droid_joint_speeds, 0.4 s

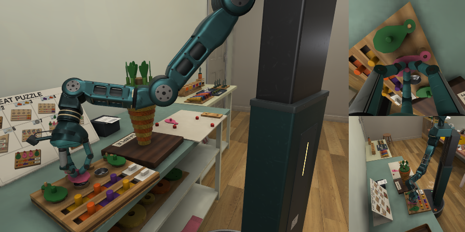R joints -57 34 66 38 -89 108, 296 459 836, 0 0 -100, 67 -74 0, 9, tips 0 -12 152, 11 6 152, -12 7 152. Torso joints 682. Base. Camera -342 603 1185, 72 -62 -30, -66 -75 -3

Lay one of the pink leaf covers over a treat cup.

[0.00, 0.01, -0.05, 0.00, 0.03, -0.02, 1.00, 0.000, 0.000, 0.000, 0.000, 0.000, 0.000, 0.000, 0.000, 0.000, 0.000, 0.000, 0.000, 0.000]
